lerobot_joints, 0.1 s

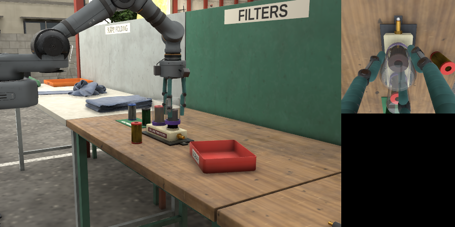R joints 26 -23 48 81 -16 59 -152, 640 -98 111, 0 0 -100, -74 -67 0, 57. Torso joints 843. Camera -85 -1258 357, 52 84 -18, 85 -53 0
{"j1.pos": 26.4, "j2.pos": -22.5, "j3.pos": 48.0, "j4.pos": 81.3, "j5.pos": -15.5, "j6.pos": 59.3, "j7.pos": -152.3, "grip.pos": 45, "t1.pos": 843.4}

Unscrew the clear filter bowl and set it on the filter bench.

{"j1.pos": 24.6, "j2.pos": -20.0, "j3.pos": 43.4, "j4.pos": 78.8, "j5.pos": -18.1, "j6.pos": 67.9, "j7.pos": -144.2, "grip.pos": 36, "t1.pos": 843.4}
